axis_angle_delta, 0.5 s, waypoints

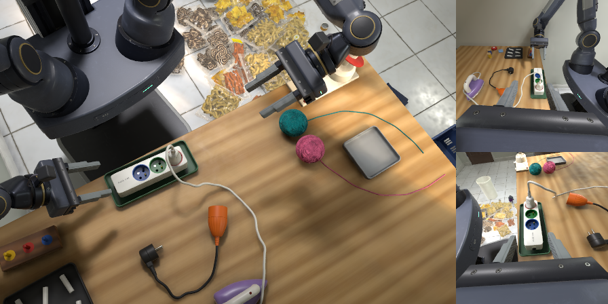R 366 -192 115, 18 79 -58, 97 -23 0, 61. L 491 140 292, -21 -87 -45, -97 26 -4, 54. Camera 705 -193 960, -23 29 -93, 65 76 8

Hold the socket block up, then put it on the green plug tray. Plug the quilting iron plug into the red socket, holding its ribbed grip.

right position: -0.3 -1.0 1.8; rotation: 0.65 0.35 0.67 0.3
left position: 0.0 0.0 0.0
